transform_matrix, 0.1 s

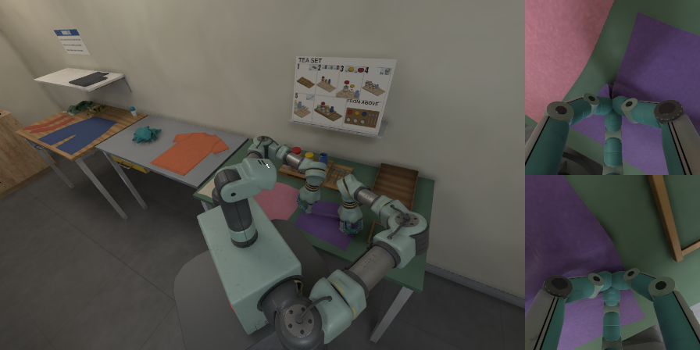R 470 49 14, 1 -17 -99, -45 -88 14, 0, tips 0 -7 143, 5 2 142, -5 2 142. L 376 235 31, -13 10 -99, 99 5 -13, 0, tips 0 8 143, 6 -4 142, -4 -1 139. Base. Camera -35 -350 892, 27 70 -66, 88 -46 -13
right matrix: 0.892 -0.451 0.013 0.470 -0.443 -0.881 -0.169 0.049 0.087 0.145 -0.986 0.014; gripper: 0.000; thumb: 0.000 -0.007 0.143; index: 0.005 0.002 0.142; middle: -0.005 0.002 0.142
left matrix: -0.033 0.991 -0.132 0.376 0.994 0.047 0.102 0.235 0.107 -0.128 -0.986 0.031; gripper: 0.000; thumb: 0.000 0.008 0.143; index: 0.006 -0.004 0.142; middle: -0.004 -0.001 0.139
base: 0.000 0.000 0.000

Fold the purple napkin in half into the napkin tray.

right matrix: 0.892 -0.451 0.013 0.467 -0.443 -0.881 -0.169 0.049 0.087 0.145 -0.986 0.014; thumb: 0.000 -0.011 0.147; index: 0.009 0.005 0.147; middle: -0.009 0.005 0.147
left matrix: -0.033 0.991 -0.132 0.374 0.994 0.046 0.102 0.234 0.107 -0.128 -0.986 0.031; gripper: 0.024; thumb: 0.000 -0.014 0.127; index: -0.021 0.012 0.117; middle: 0.019 0.011 0.119
